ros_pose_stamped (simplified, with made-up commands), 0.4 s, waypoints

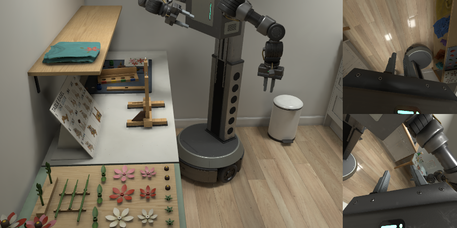R 355 166 1259, -79 46 -40, -16 48 86, 56. L 232 664 1025, -9 -3 -100, 48 -88 -2, 20. Base. Camera 1433 1605 1734, -48 -71 -51, -83 55 1
right_pose: {position: {x: 0.3550, y: 0.1662, z: 1.2593}, orientation: {x: 0.286, y: -0.788, z: -0.421, w: 0.347}}
right_gripper: {position: 0.0560}
left_pose: {position: {x: 0.2320, y: 0.6643, z: 1.0248}, orientation: {x: 0.968, y: 0.247, z: -0.049, w: 0.004}}
left_gripper: {position: 0.0202}
base: {forward: 0.0000, left: 0.0000, turn_left: 0.000}

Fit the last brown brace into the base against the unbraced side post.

right_pose: {position: {x: 0.3549, y: 0.1665, z: 1.3046}, orientation: {x: 0.286, y: -0.788, z: -0.421, w: 0.347}}
left_pose: {position: {x: 0.2328, y: 0.6643, z: 1.0703}, orientation: {x: 0.968, y: 0.247, z: -0.049, w: 0.004}}
